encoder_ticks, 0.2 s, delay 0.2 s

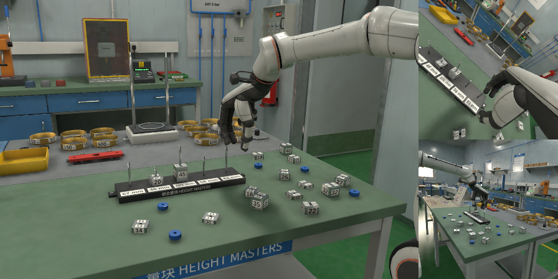R joints -7 -1 101 -14 51 -15, 631 86 919, 0 -3 -100, 99 14 0, 50, tips 21 31 177, 34 102 178, 9 102 178, -14 57 94, -30 55 85. Torso joints 267. Base. Camera -243 532 1219, 89 -36 -29, -38 -93 1
1969,2036,3194,1887,2623,1883,50,21,31,177,34,102,178,9,102,178,-14,57,94,-30,55,85,267,0,0,2048

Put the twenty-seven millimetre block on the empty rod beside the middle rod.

2119,1974,3256,2033,2648,1598,50,21,30,177,34,102,178,9,102,178,-14,57,94,-30,55,85,267,0,0,2048
